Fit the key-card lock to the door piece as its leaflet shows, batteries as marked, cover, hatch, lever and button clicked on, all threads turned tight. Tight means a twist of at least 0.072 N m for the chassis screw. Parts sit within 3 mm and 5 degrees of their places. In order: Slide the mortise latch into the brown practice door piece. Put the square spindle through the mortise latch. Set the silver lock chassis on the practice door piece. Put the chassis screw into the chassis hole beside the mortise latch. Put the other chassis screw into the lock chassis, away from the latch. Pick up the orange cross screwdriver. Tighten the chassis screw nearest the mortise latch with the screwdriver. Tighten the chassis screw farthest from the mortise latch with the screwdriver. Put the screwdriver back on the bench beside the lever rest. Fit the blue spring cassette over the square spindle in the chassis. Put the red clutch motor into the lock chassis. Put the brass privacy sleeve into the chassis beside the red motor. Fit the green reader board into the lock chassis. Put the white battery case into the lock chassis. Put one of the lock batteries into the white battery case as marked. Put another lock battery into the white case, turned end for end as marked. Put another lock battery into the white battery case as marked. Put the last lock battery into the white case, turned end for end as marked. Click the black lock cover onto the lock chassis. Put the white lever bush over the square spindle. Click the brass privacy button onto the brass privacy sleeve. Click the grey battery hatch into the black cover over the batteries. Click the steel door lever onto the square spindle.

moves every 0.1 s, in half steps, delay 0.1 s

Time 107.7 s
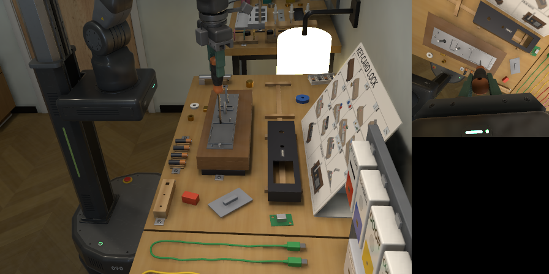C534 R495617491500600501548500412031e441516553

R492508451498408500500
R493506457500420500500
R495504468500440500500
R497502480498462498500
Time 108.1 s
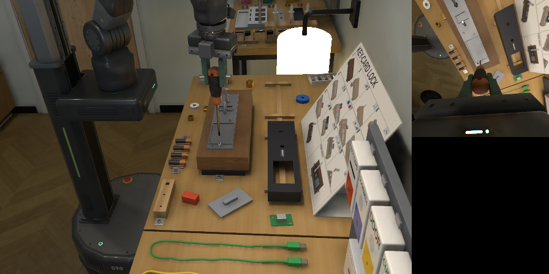C534 R493620480500600501592501461031e444519546

R497500494498482498500
R496498501500494500500
R498496502
hold
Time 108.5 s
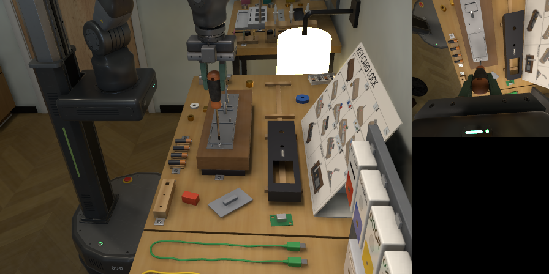C534 R493620477500600500597500478031e444520545

R498498502
R499502504500506500500
R499508504498512500500
R501512504498514500500
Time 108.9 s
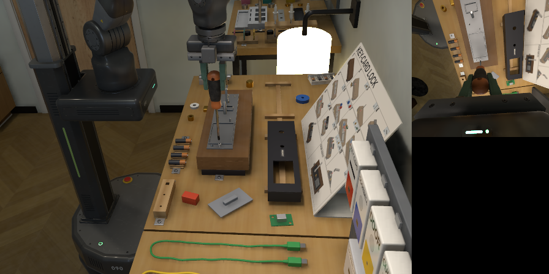C534 R493620477500600500597500476031e444520545

R500514502500514498500
R498512502
R498508502
R499506504
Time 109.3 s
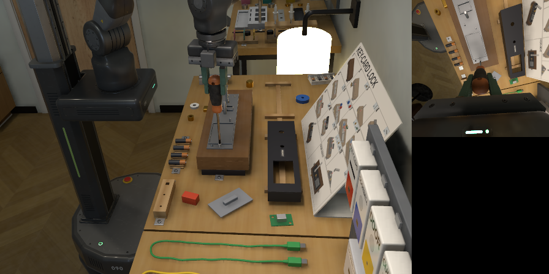C534 R493624477500600500595500468031e445521544

R498504502
hold
hold
hold
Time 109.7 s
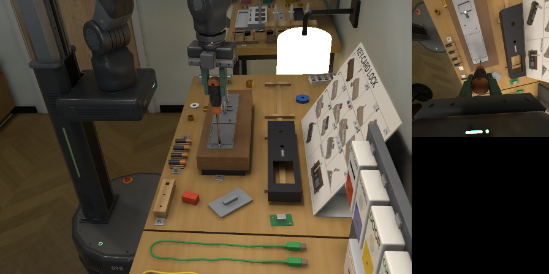C534 R493624478500600500595500468031e445521544

R500502502500550500500
R500502502500598500500
R500502502500620500500
R498502502498622500500
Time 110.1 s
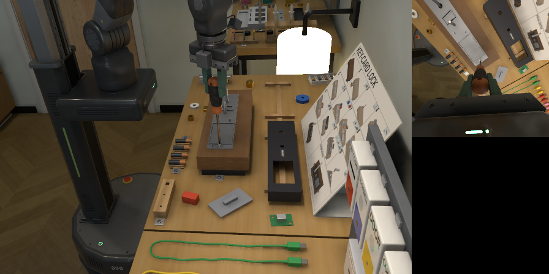C534 R493624478500600500571500430031e445521544

R498502502498622500500
R498502502500620498500
R498502502500622498500
R500502502500622500500
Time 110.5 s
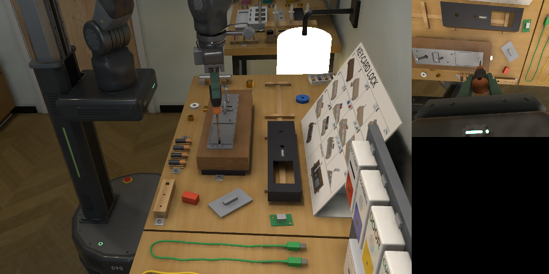C534 R493624478500600500502500400031e445521544

R500502502500622500500
R500502502500622500500
R498502502498622498500
R498502500498622498500
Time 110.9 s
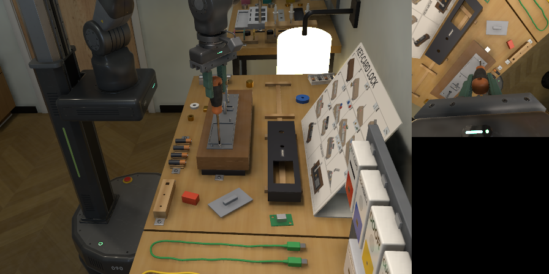C534 R493624478500600500417500444031e446521544

R498502500500622500500
R500502500500622500500
R498502502498622500500
R498502502498620500500
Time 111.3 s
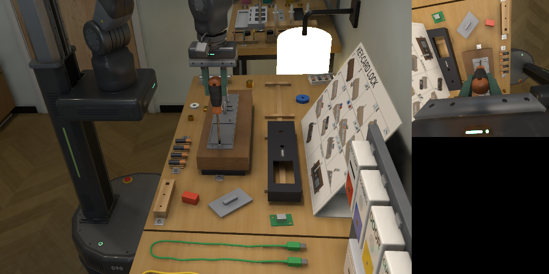C534 R493624478500600500402500518031e446521544

R498502500498620498500
R498502500500622500500
R498502500500622500500
R498502502498622500500
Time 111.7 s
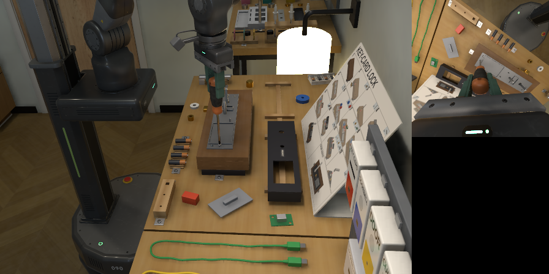C534 R493624478500600500451500587031e446521544

R498504502498622500500
R498504502498614500500
R498504500500574500500
hold
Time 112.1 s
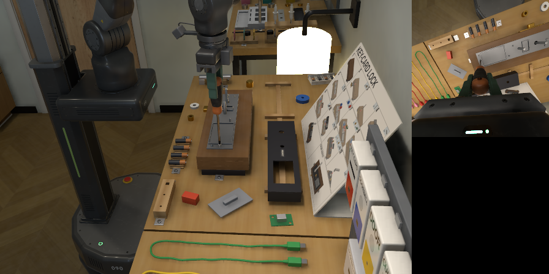C534 R493624478500600500542500591031e446521544

hold
hold
R498494502498496500500
R498488502498484500500
R498486502498446500500
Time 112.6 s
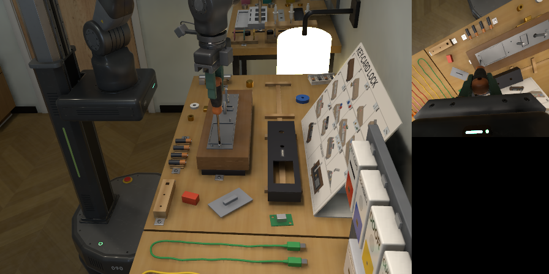C534 R493624477500600500545500589031e446521544

R499488504500406500500
R499492504500388500500
R498496502500386500500
R498498502500386500500
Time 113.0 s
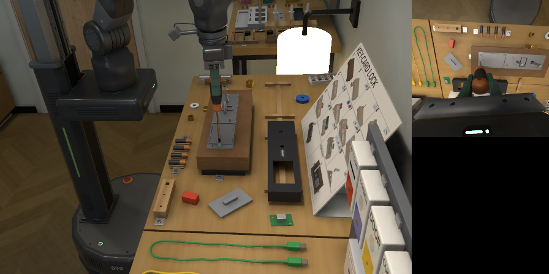C534 R493622478500600499489501599031e445521544

R498498502500386500500
R498498502500386500500
R496498503500386500500
R496500503500386502500
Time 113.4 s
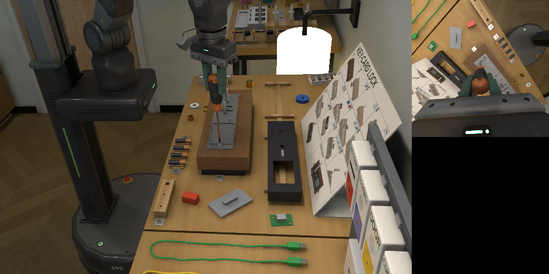C534 R493622478500600500419500558031e445521544

R498498502500384502500
R501498504500384500500
R499498504500386500500
R496498503500386500500
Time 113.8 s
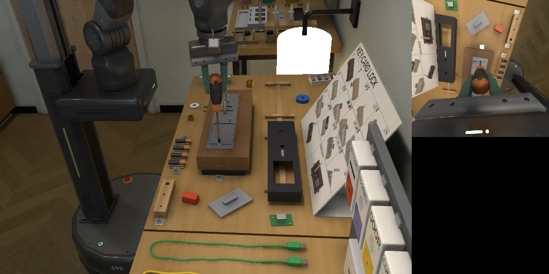C534 R493622478500600500402500478031e445521544

R498498502500384500500
R498498502500384500500
R498498502498386500500
R498498502498386500500
